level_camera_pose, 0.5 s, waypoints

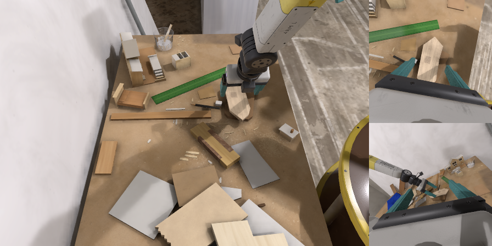R 390 428 823, -91 23 -35, -25 37 89, 110. L 152 647 667, -1 91 42, 100 0 4, 93. Camera 714, -2 77 64, 100 3 0
R597607456409523465475537589110 L538662417499591542600500504093

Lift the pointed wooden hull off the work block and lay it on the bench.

L538670419498591542600500503093
